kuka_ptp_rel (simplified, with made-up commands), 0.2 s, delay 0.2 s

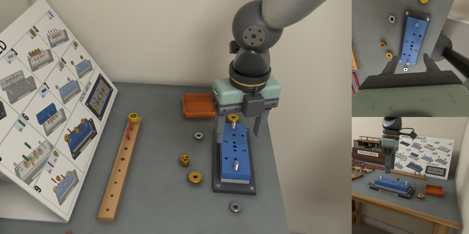R joints 28 26 10 116 -7 38 59, 464 -154 99, 0 0 -100, -96 -29 0, 70. Torso joints 556. Base. Camera 546 321 532, 7 -76 -64, -100 -9 0

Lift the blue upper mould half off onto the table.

PTP_REL {A1 -0.10, A2 1.24, A3 -0.49, A4 0.04, A5 0.12, A6 -1.40, A7 4.67}
